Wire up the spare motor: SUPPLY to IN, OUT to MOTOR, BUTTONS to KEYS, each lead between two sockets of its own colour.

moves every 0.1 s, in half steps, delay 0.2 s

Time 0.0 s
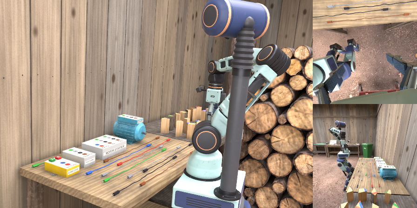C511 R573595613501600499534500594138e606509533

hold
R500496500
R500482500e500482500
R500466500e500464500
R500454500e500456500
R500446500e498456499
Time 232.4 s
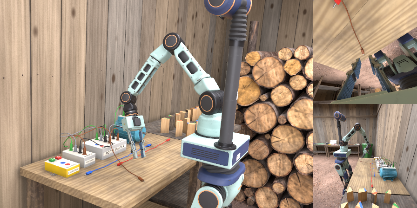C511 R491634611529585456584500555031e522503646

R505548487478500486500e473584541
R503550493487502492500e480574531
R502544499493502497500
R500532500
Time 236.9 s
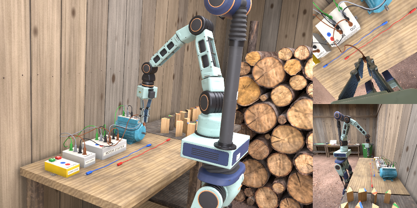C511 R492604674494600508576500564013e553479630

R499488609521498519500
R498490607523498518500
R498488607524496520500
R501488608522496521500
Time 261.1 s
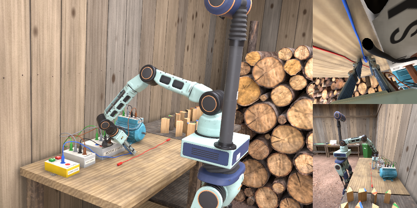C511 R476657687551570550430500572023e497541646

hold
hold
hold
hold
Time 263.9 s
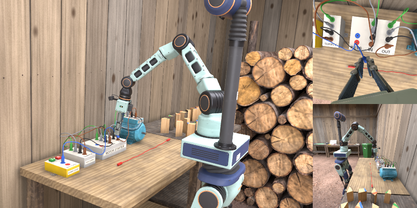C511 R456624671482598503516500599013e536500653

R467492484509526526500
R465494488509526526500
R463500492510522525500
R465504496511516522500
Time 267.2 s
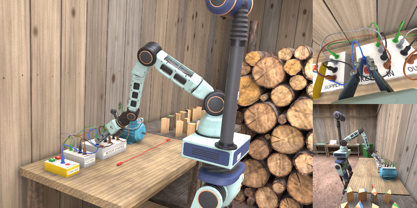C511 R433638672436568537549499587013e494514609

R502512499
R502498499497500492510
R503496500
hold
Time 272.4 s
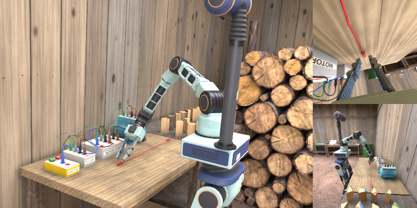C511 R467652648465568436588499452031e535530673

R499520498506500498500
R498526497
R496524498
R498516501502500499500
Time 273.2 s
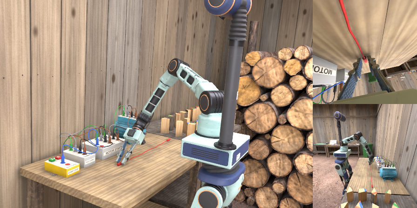C511 R467657647466571438588500452023e533532674

R500500500500500500500
hold
hold
hold
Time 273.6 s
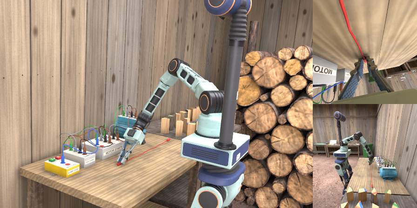C511 R467657647466571438588500452013e534532674

R500496500
R500472500503496498500
R502448499508492497500
R502448499514484492500
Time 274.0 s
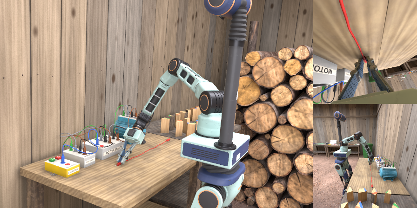C511 R467657647466571438588500452013e533532674

R502462499520476490500
R499470498522472489500
R500474500523472491500
R498474501524470493500
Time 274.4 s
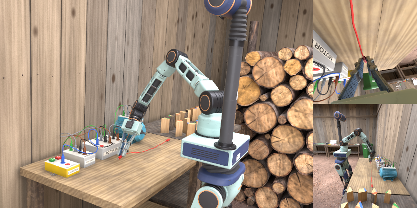C511 R467647648476578442593501462013e529520665

R497474502525470494500
R495474503527470496500
R496476505525470497500
R496474505526472499500
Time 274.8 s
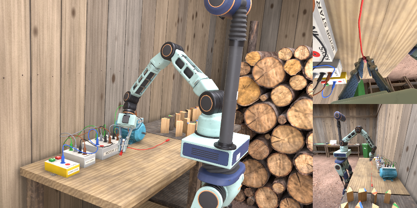C511 R467640648493590456599501487013e522511654

R493474505524472500500
R493476505526470501500
R491476509524470503500
R490476510524472503500
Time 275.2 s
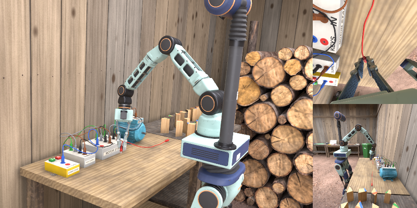C511 R466635650502596473600501509013e519504643

R488478511523472505500
R485480510525470507500
R487480512523472508500
R483482514524472510500
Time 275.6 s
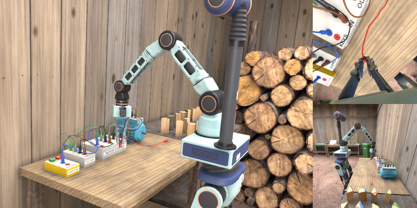C511 R463630652502600492595501531013e518498634

R483484514523472511500
R480486514521472512500
R480486517522470514500
R480488517520470515500
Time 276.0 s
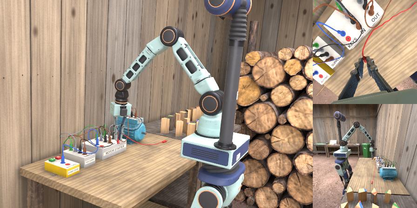C511 R459626655494599509586501551013e519493627

R479488515520472515500
R477490516520472518500
R474492516518470519500
R477498516516472518500
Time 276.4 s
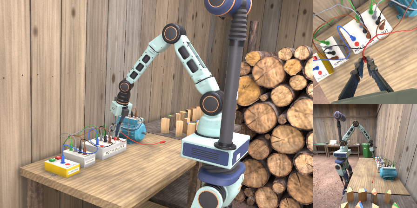C511 R455623659480596521572500569013e521490622

R476500517517472520500
R473506517516474523500
R472510515516480526500
R470512517517488527500
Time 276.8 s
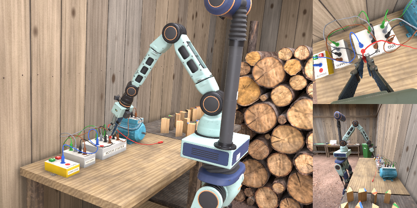C511 R449623662461588526555500583013e521489619

R470512517517496527500
R471518518514500522500e440544457
R474526516510502515500
R484530509
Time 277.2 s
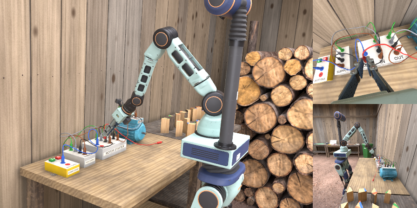C511 R443626666443576531549501587013e512494612

R493526505
R498514501
hold
hold
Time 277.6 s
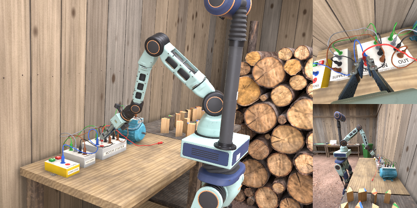C511 R440631668440572534549500587013e503502608

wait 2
R502506499500500503500
R502510499501498504500
R502518499
R500522500
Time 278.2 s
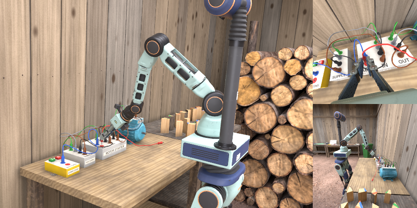C511 R440632667439572534549500587013e502503609

R500516500
hold
hold
R499516498
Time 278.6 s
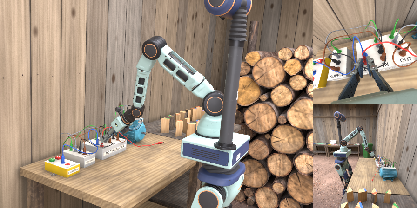C511 R440635667438570534548501587013e500506609

R499528498
R499536498
R503540498
R503536498
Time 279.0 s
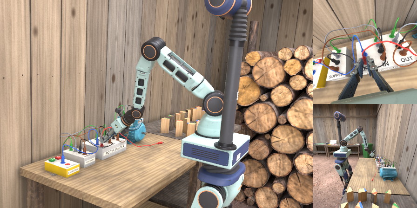C511 R440636668437570534549501587013e498508609

hold
hold
R503512498
R503498498496500491510
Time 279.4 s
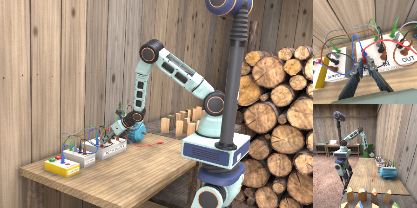C511 R440638668435568535548501588013e496511609

R502494499
R502494499
hold
R503496498499502498512
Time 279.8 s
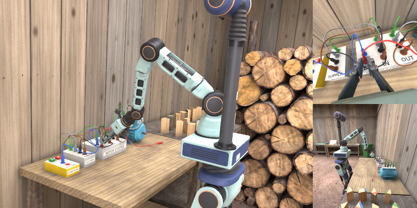C511 R440637667438570534548500587020e498508609

R520478490
R542460483497502495500
R553458489490508485500
R557466504484514474500
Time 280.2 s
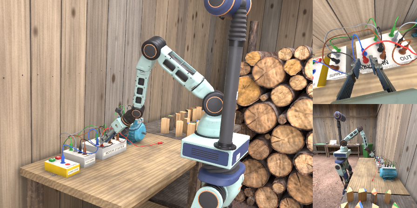C511 R442635666439571534549500587035e500505609

R551478520482516471500
R548488532480518472500
R544496540480520475500
R540498545481520477500
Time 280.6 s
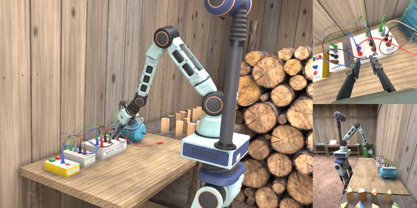C511 R454628666453583531557501582035e514493613

R538500546480518475500
R539504548477516475500
R540506550474512474500
R542504549473504475500
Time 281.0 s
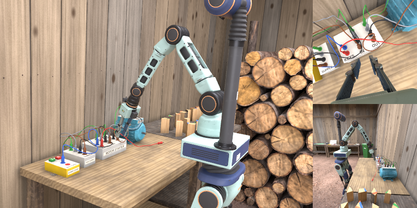C511 R463627675474594524568500573035e527491633

R541504544474492477500
R539504541476482477500
R533504536482474478500
R528504532486470480500
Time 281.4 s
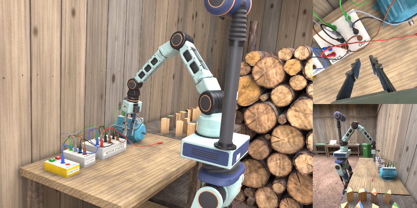C511 R472628686493600506570501571035e533499650

R525504529488470484500e497540537
R524504527490468483500
R524504527492468481500
R523504525492468481500
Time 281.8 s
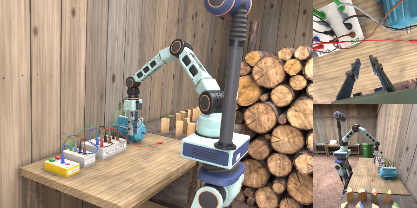C511 R478629693508599494554501584035e533508660

R524502527494468482500
R525502529496468481500
R525504529498468480500
R523504528498468480500
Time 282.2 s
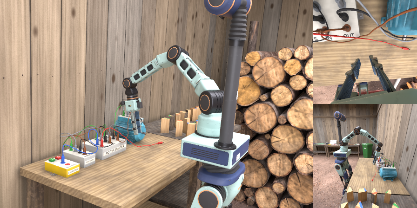C511 R483629699524597491532501595035e530516664

R527502530498470477500
R528502532500470476500
R527504535500472476500
R528504536501472474500
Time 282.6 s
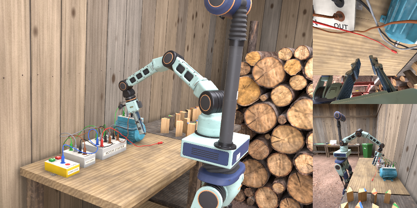C511 R489630706541591496508500600035e524524664

R532504538503472473500
R532502538506474474500
R534502540507474473500
R531502539509472474500
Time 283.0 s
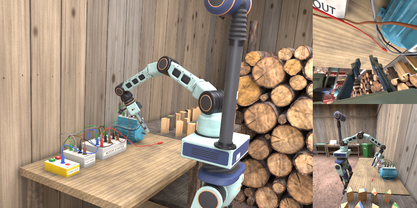C511 R494630713555583505489501599035e518531664

R534502544508468480500e499500498
R538504549506466488500
R542506556504464495500
R541506554502462499500
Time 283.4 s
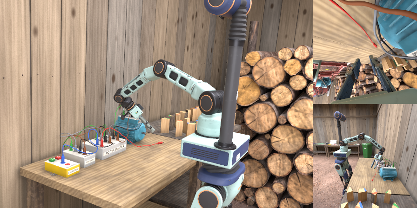C511 R502630723568569524466500594035e515534662

R540516552501462502500
R536528550501462502500
R528542539502466499500
R517550527502470499500
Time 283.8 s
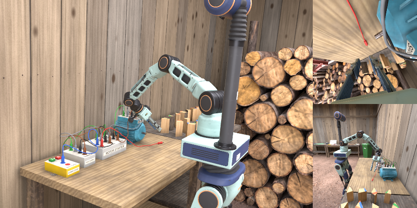C511 R511633735559568544441500581035e521526663

R509556513501478502500
R503556505501486502500e499526513
R501546502500494500500e497530512
R501532502
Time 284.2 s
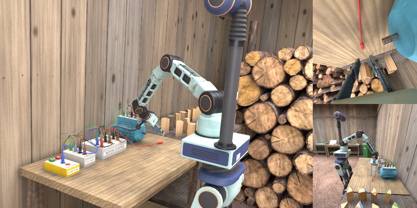C511 R516643741548567556425499566035e522527665

R500516500
hold
hold
hold
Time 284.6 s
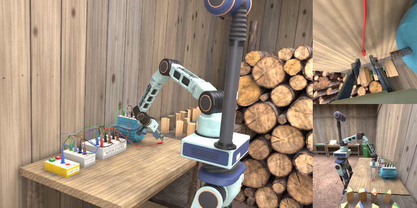C511 R516651741547567557423500564035e521532667

hold
R497510500497498502492
R497522500493498505500
R500528500495498503500
R499526498497498502500
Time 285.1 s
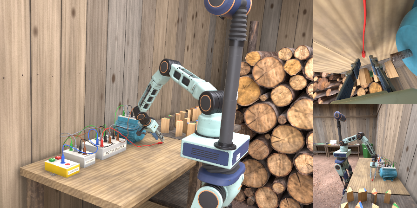C511 R516652741545569556422500563033e522532667

R499514498498500501500
R500504500
hold
R500500500500500500480
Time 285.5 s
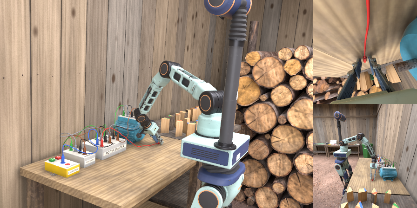C511 R516656741544571555422500563027e522535668

hold
hold
hold
hold
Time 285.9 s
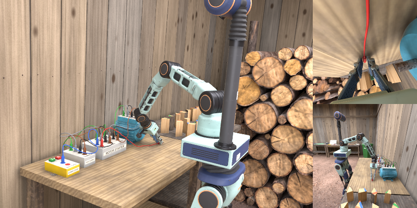C511 R516656741544571555422500563015e522535668

hold
R500496500
R500468500
R497438495498500501500
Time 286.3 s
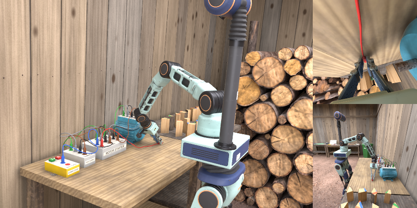C511 R516656741544571555422500563013e522535668

R486416478492506506500
R474416457487512509500
R457436433483518514500e528444485
R445462416480522520500
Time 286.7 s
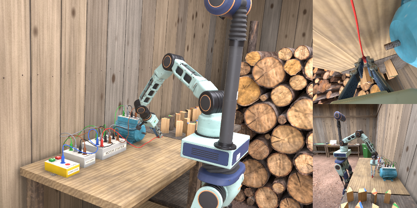C511 R514643738543574552424500565013e525525666

R439482408479524522500
R440490405481524521500
R439494404482524523500
R437494405481524526500
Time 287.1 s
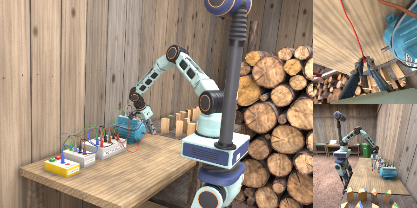C511 R502635720538586534435499576013e530515662

R436492403481526526500e514482495
R436492403484526526500e514484495
R434494405487526527500
R437494405487524527500
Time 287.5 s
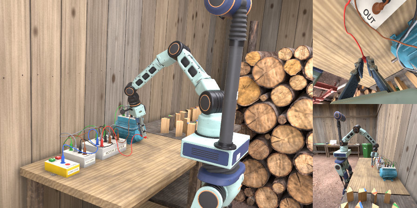C511 R490633701529594519449498586013e531510660

R437492405488524528500
R438490407488524528500
R438492407491524529500
R436492408493524527500
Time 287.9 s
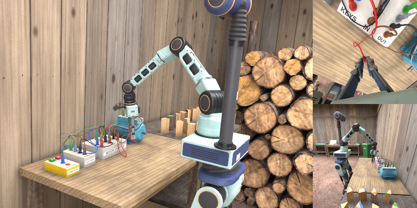C511 R475632678509599506468497595013e533505656

R435492406494526529500
R437490405495526531500
R438490407497524530500
R438490407498524528500
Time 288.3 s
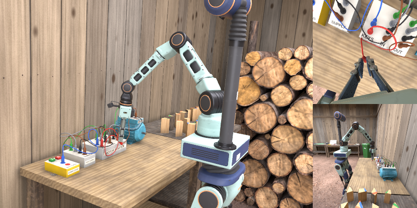C511 R461630658488599502488497599013e532499649

R445494416501522526500
R451494424502520523500e461478415
R454494432501518522500
R460494440501516519500
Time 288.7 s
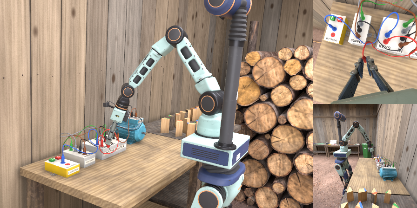C511 R449628639469595505506496600013e525492634

R466494446503514515500
R467494447503512515500
R463494445503512515500
R463496441504510517500e479514377
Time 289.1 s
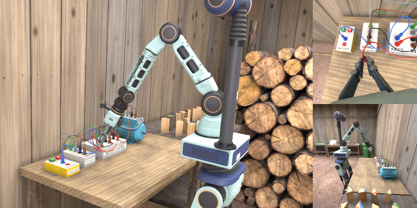C511 R440627626457590511518497598013e517490612

R459494436504510519500e485520376
R448496431506506523500e486532374
R434498424509502526500
R426508448507502524500
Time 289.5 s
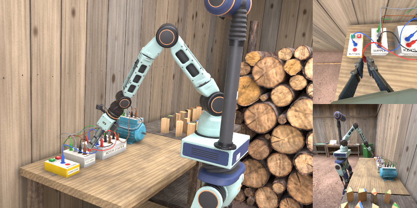C511 R433626615448584516525497597013e512492587

R423520486504500519500
R436532514502498513500
R452538522
R473536514
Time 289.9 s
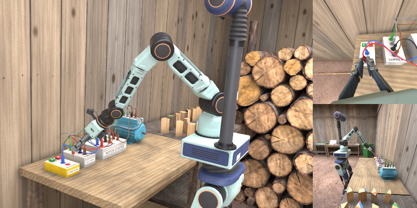C511 R415628606434573521527497596013e507504567

R492532506500500500500
R501520502
hold
hold
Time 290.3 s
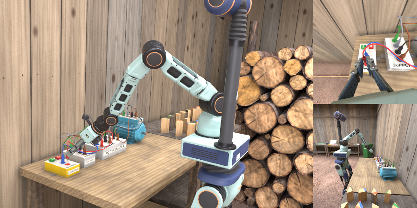C511 R410635608433571521527497596013e500512568

hold
hold
R498508501501500502500
R498518501502500503500
R498524501
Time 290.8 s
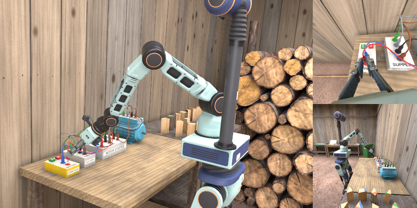C511 R410635608433571521527497596013e499513568

R500526500501500502500
R501528502
R500532500
R500536500
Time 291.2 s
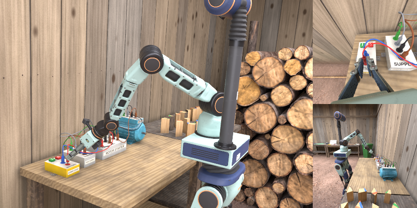C511 R410640609432570521527497596013e497518565

R503544500
R503538500
R503534500
hold
